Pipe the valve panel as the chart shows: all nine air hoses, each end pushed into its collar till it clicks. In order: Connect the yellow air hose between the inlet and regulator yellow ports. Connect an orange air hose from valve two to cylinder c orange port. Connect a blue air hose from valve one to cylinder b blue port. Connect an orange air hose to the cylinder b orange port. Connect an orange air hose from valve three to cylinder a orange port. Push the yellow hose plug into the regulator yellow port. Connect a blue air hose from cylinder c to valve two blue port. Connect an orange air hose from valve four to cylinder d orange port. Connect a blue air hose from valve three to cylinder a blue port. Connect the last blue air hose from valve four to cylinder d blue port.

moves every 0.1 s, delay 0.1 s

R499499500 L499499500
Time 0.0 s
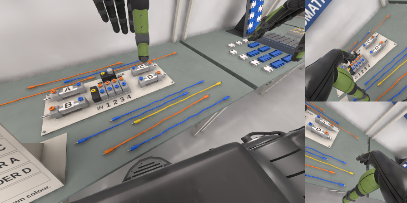C553 R578533322501600501470499595096t515488623i521606624m504606625r487607622l472604602e624546279 L491520300500600500529500404096t515512623i521394624m504394625r487393622l472396602e425497273 E483552

R499497500 L499498500
R499493500e500495500 L499494499e501494500
R499487499e500489500 L499487499e501487500
R498481499e500483500 L498481499e501481500
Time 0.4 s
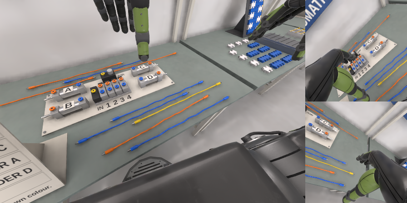C553 R578533322500600501470499595096t515488623i521606624m504606625r487607622l472604602e624546279 L491520300500600500529500404096t515512623i521394624m504394625r487393622l472396602e425496272 E483553

R498477500e500479500 L498477500e502479500
R499473500e500475500 L499474500e503477499
R499475499e500477500 L499476500e503478500
R499478499e500480500 L499478499e501479500
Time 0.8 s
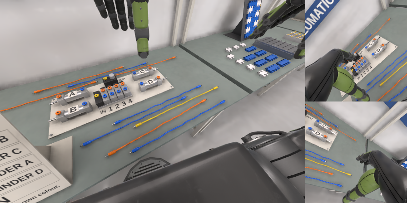C553 R578531321501600501470499595096t515488623i521606624m504606625r487607622l472604602e624545278 L491519300500600500529500404096t515512623i521394624m504394625r487393622l472396602e426496272 E483552

R499479500e500481500 L499479499e501480501
R499478500e500480500 L499479500e501479500
R499478499e500480500 L499479500e501479500
R499479499e500482500 L498479499e501479500
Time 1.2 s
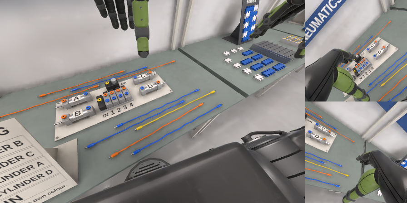C553 R578531322501600501470500595096t515488623i521606624m504606625r487607622l472604602e624545278 L491519300500600500529500404096t515512623i521394624m504394625r487393622l472396602e426496272 E483552

R499479499e500481500 L498479499e501479501
R499478500e500480500 L499478499e501478501
R498476500e500478500 L499477499e502477500
R498477499e500479500 L499477499e502478500
